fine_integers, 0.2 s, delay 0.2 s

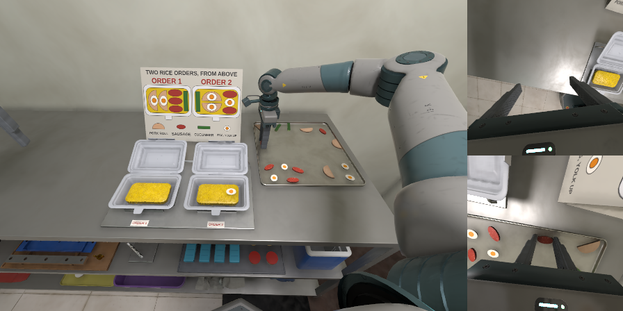R 670 -344 841, 0 0 -100, 96 -29 0, 42. L 646 427 1053, 0 0 -100, 0 -100 0, 128. Base. Head -19 44. Camera 134 -26 1346, 68 -23 -69, -32 -95 0
67004,-34420,84070,-25218,-18711,37,4233,64565,42732,105275,-31414,-19,39,12800,0,0,0,-3301,7616

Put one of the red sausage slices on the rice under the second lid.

66346,-33719,90071,-27045,-16005,16,4142,64548,42740,105282,-31408,-19,21,12800,-17,4,5,-3295,7616
